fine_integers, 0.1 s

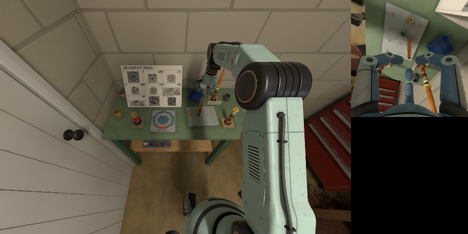R 606 136 201, 0 1 -100, 100 2 0, 28, tips 0 -22 132, 19 11 133, -20 11 133. Base. Camera 43 223 713, 57 10 -82, 18 -98 0
60624,13602,20084,-21955,-22401,-59,2829,0,-2249,13214,1872,1100,13288,-1951,1066,13286,0,0,0

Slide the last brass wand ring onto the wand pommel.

60624,13602,19284,-21957,-22403,-62,2816,0,-2244,13213,1865,1088,13294,-1935,1099,13203,-3,-1,0
